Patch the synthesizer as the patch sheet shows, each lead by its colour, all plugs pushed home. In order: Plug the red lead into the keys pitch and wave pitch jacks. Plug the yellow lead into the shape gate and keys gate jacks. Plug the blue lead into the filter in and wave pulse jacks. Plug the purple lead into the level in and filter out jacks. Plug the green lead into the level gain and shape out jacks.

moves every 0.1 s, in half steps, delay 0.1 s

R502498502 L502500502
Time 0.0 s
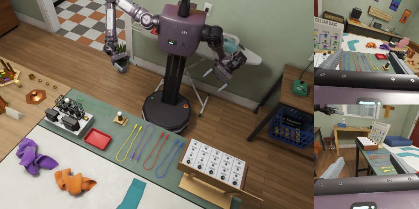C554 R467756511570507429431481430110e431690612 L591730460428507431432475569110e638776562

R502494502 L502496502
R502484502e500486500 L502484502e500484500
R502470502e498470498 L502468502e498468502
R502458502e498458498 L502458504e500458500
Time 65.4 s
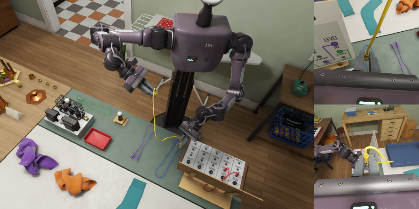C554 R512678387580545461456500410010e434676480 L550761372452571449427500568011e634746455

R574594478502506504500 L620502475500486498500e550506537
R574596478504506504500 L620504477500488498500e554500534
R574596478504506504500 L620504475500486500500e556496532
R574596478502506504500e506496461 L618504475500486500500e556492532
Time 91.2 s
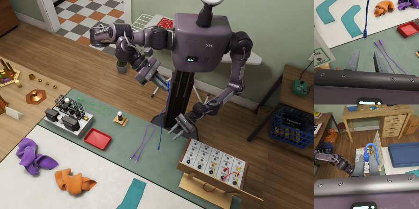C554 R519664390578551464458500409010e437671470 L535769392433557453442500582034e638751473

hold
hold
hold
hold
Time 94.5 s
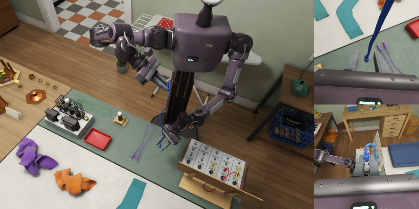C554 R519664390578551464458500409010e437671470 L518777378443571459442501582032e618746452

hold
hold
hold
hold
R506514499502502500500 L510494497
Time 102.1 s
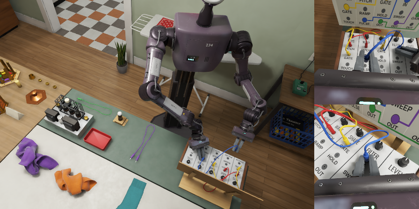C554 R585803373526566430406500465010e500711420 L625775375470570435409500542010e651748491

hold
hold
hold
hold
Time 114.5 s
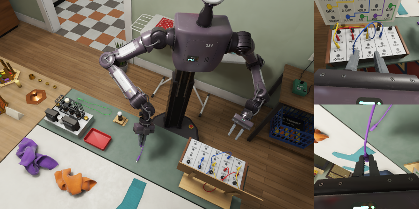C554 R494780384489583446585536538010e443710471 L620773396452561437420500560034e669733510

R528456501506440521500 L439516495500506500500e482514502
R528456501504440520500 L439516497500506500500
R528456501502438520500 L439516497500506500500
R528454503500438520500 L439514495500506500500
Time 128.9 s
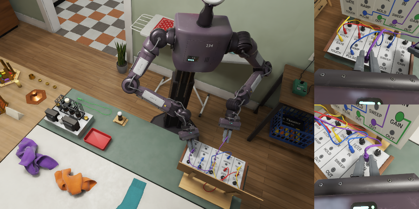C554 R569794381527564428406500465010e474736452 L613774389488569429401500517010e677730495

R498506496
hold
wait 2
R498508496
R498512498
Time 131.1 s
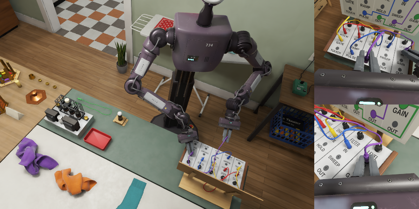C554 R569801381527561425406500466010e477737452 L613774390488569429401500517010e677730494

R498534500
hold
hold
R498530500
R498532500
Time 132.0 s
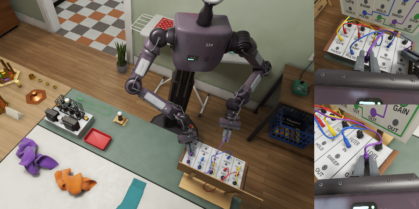C554 R569803381527561426406500466010e478738452 L613775390488569429401500517010e677730494

R498502500
hold
hold
hold
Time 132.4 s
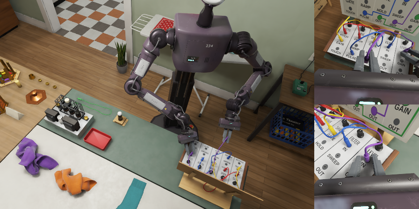C554 R569802381527563428406500465026e477737452 L614774389488569429401500517010e677730495

R496496502
R493486509
R488472523
R484458534
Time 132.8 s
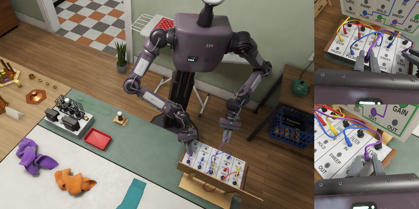C554 R568798384527564428406500465026e474736453 L613774389488569429401500517010e677730495

R478448541
R472444539 L496504496
R457442529 L483506496
R440444519 L467508496
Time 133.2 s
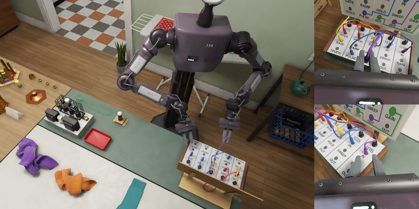C554 R561785393527564428406500465026e463730456 L612775389488569429401500517010e676731494

R424452506 L443520496
R421464499 L425534498e468532483
R439478495 L429550498e466530484
R461488496 L443562498e470524485
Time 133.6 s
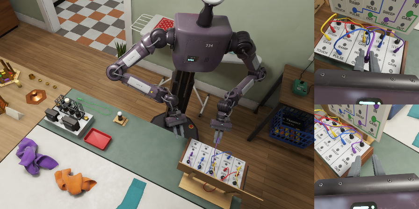C554 R546777395527564428406500465026e450719463 L598781389488569429401500517010e668739489

R481496496 L466564498e481514494
L486558498e490506503
L494544499
L496528498
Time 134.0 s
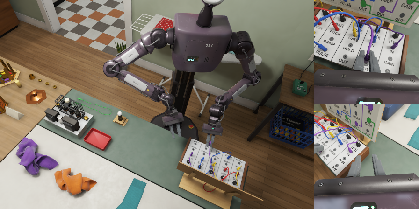C554 R544776395527564428406500465026e449717464 L594793389488569429401500517010e663742487

L498514496
hold
hold
hold
hold
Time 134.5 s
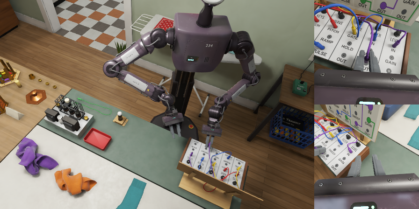C554 R544776395527564428406500465026e449717464 L593794389488569429401500517010e663742487

hold
hold
L498502498
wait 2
L500504498
hold
L498506496
L496510496498500500500
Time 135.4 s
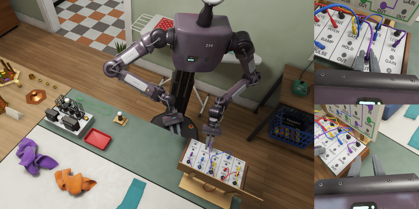C554 R544776395527564428406500465026e449717464 L594795389488569429401500517010e663742487

L496514496
L498514498
L498514498
L500514498
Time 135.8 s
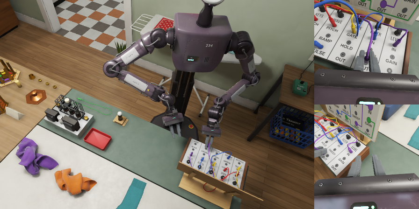C554 R544776395527564428406500465026e449717464 L593797389488568428401500517010e662742487

L500514496
L498514496
L498514496
L500514498
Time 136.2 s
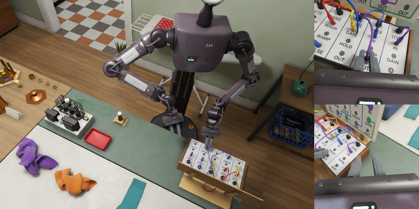C554 R544776395527564428406500465026e449717464 L593799389488568428401500517010e662743487

L500516498
L500518498
L500518498
L500518498
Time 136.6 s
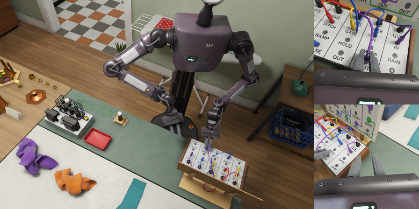C554 R544776395527564428406500465026e449717464 L593801389487568428401500517010e661743487

L500522498
L500526498
L500530498
L500530498
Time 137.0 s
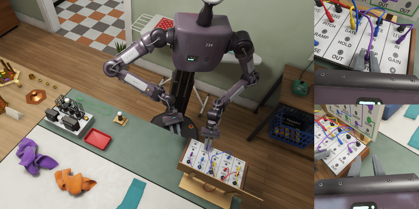C554 R544776395527564428406500465026e449717464 L593802389487567427401499517010e661743487

hold
L500526500
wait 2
L500516500
L500506500504500498516
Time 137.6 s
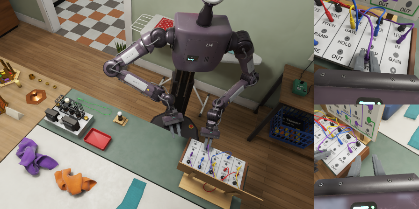C554 R544776395527564428406500465026e449717463 L593802389488567427401500516010e661743487

L500504500
hold
hold
hold
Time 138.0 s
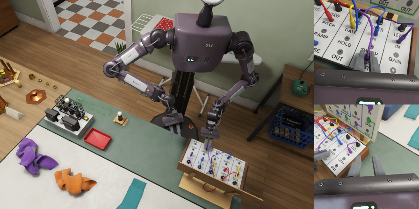C554 R544776394527564428406500465026e449717463 L593803389488569428401500516018e661743487

hold
hold
L498494502
L499482512
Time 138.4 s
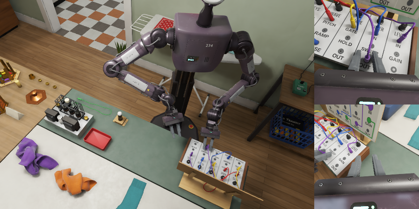C554 R544776395527564428406500465026e449717464 L593802389488569428401500516026e661743487

L503468524
L506454534
L506446540502498504500e536472532
L506444536505496508500e534472534
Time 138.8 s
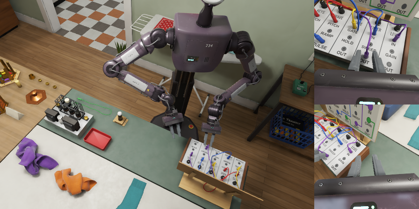C554 R544776395527564428406500465026e449717464 L594793396488569428401500516026e667739491

L504450522510490517500
L500460502517482528500
L497474488522478536500
L496482480524474540500
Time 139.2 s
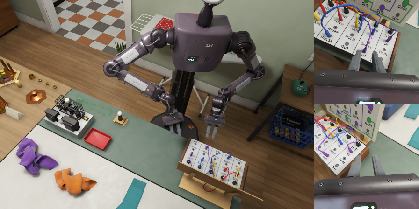C554 R544776395527564428406500465026e449717464 L595782400483573434402482506026e668738497

L498490478526472539500e430540542
L500498478530472539500
L499502476532470539500
L499504476537466540500
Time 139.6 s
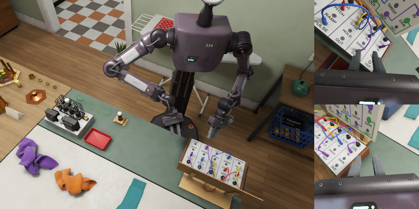C554 R544776395527564428406500465026e448717464 L595780396473578444414454479026e646749499

L498504478541464540500e395532445
L496504478542466538500e453514423
L495502476542466534500e537492411
L497500476544464531500e601468412
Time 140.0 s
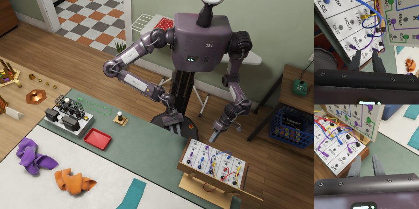C554 R544776394527564428406500465026e449717463 L595779391461582458440443443026e637753482

L500498478547462529500e616450417
L500496478549462529500e598442423
L498494478549462527500e575442431
L498494478549462523500e556442440
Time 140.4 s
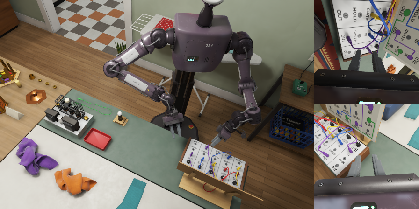C554 R544776395527564428406500465026e449717464 L595778386451584475473459413026e657741463

L497492476548464519500e542446445
L500492478546468517500e531450452
L500494482538472514500e525460467
L498498486527480509500e520470482
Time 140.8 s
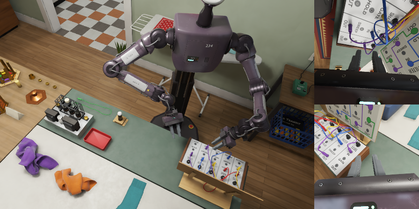C554 R544776394527564428406500465026e448717464 L595776382444582491502490400026e663730450

L497500492515490504500e515482494
hold
hold
L498504496500500500500
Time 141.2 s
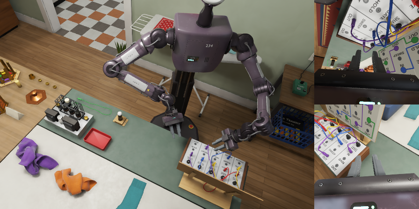C554 R544776395527564428406500465026e448717464 L595775381442581494509500400026e664727448

hold
B500499499
B498496498
B496491497
B494485496
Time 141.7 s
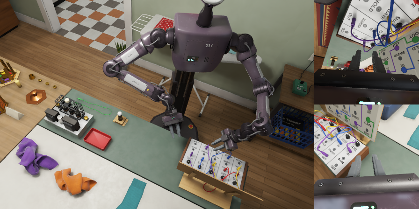C554 R542776395526564428406500466026e446717465 L593775381441581495509500400026e661727449

B492480493
B490475491
B488470490
B486466489
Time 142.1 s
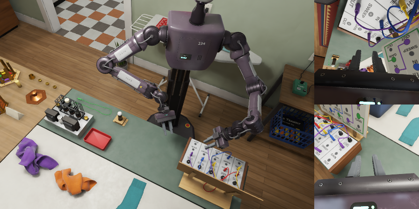C554 R528776400525564427405500468026e435716472 L579775385441581496506500400026e649727450

B484462487
B482458486
B480454484
B478451483
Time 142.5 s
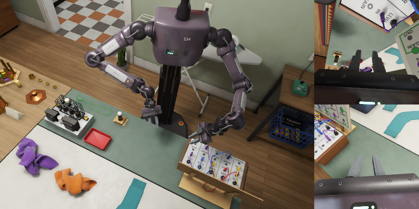C554 R505776410522564426404500472026e415717485 L556775392441581499502500400026e628727454

B477447482
B476444481
B475441480
B475439480
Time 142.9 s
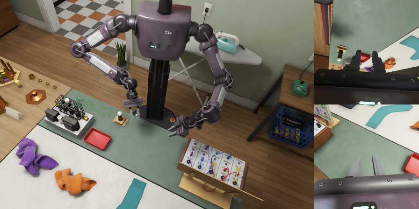C554 R475776424517564425403500478026e390717504 L524775404441581502496500400026e601727462

B474438480
B473436479
B472435478
B472434478
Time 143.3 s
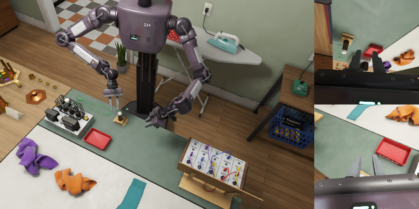C554 R442776442512564424401500484026e362717528 L490775419442581506490500401026e570727471

B472434478
B473434478
R499502494 B473435478
B473436479
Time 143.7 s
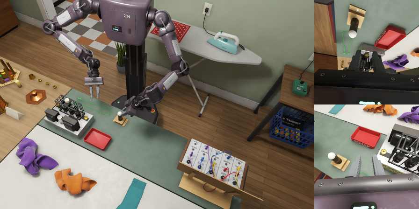C554 R408776463507564423400500491026e334717554 L454775437442581510483500401026e538727484

B473437480
B474438480
B475441480
B477444481
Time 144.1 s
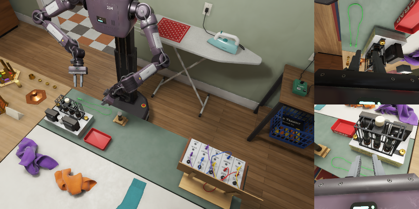C554 R379776485502563423400500497026e311717580 L423775456443581513477500403026e509727497

B478446482
B479449483
B480452484
B482456486
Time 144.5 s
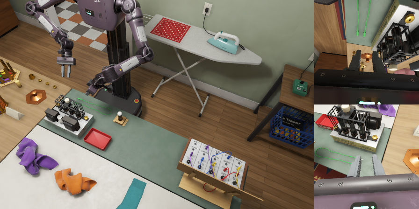C554 R355776505498564423400500502026e292717603 L397775473444581516472500404026e486727510

B484460487
B485465488
R501502492500500500500 B487470490
B489474492
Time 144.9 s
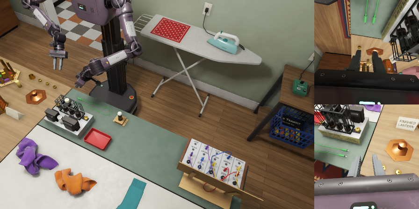C554 R339776519496563423400500506026e280717620 L380775486444581518468500405026e470727520

R501502494 B492478493
B494483494
B495489496
B497494498
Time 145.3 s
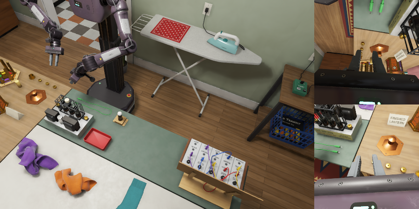C554 R331776526494563423400500508026e274717628 L372775492445581519466500406026e463727524

hold
hold
hold
hold
